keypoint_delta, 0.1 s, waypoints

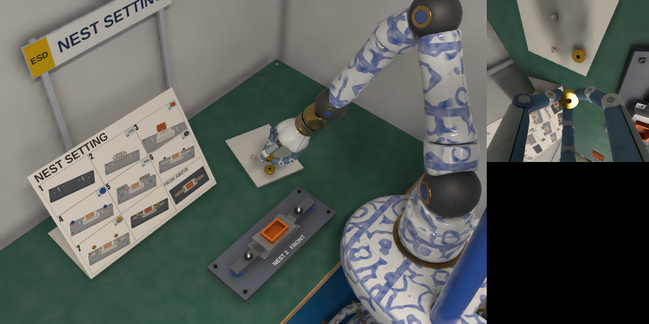R 63 1097 992, -54 83 12, 14 24 -96, 22, tips 0 -18 146, 18 10 146, -16 9 146. Base. Camera 1214, 0 75 66, 100 0 0

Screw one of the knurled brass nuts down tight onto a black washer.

R516493447537527471537515498t500514493i481489489m518489489 B499501500
